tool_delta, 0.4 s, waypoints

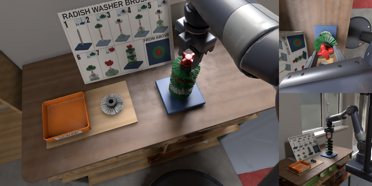R 122 480 369, 0 100 0, 53 0 -85, 53. Base. Camera 718, -6 88 46, 100 6 0

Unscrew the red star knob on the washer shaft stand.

R500500499500501402487 B500500500
